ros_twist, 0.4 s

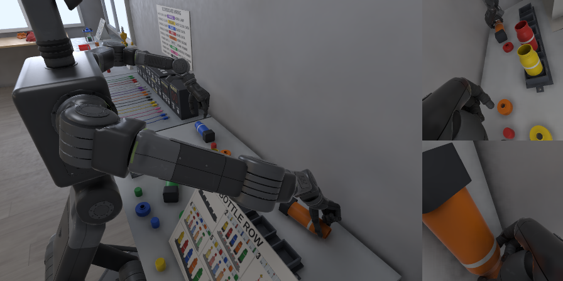R 598 -397 31, -7 -52 -85, 96 19 -20, 25, tips 15 18 124, 15 72 126, 6 44 72, -10 40 64, -22 40 58. L 450 239 220, -3 -1 -100, -45 89 1, 34, tips 15 -13 124, 15 -80 126, 6 -43 74, -10 -41 66, -21 -39 60. Base. Camera 33 -664 732, 39 73 -56, 88 -48 -1

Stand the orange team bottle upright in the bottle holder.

right_twist: {linear: {x: -0.004, y: 0.017, z: 0.071}, angular: {x: 0.15, y: -0.05, z: -0.07}}
right_gripper: {position: 0.009}
right_thumb: {thumb_x: -0.001, thumb_y: 0.012, thumb_z: -0.001}
right_index: {index_x: 0.000, index_y: -0.012, index_z: -0.003}
right_middle: {middle_x: 0.000, middle_y: 0.000, middle_z: -0.007}
right_ring: {ring_x: 0.000, ring_y: 0.000, ring_z: -0.007}
right_little: {little_x: 0.001, little_y: 0.001, little_z: -0.006}
left_twist: {linear: {x: 0.000, y: 0.000, z: 0.000}, angular: {x: 0.00, y: 0.00, z: 0.00}}
left_gripper: {position: 0.034}
left_thumb: {thumb_x: 0.000, thumb_y: 0.000, thumb_z: 0.000}
left_index: {index_x: 0.000, index_y: 0.000, index_z: 0.000}
left_middle: {middle_x: 0.000, middle_y: 0.000, middle_z: 0.000}
left_ring: {ring_x: 0.000, ring_y: 0.000, ring_z: 0.000}
left_little: {little_x: 0.000, little_y: 0.000, little_z: 0.000}
cmd_vel: {linear: {x: 0.000, y: 0.000}, angular: {z: 0.000}}
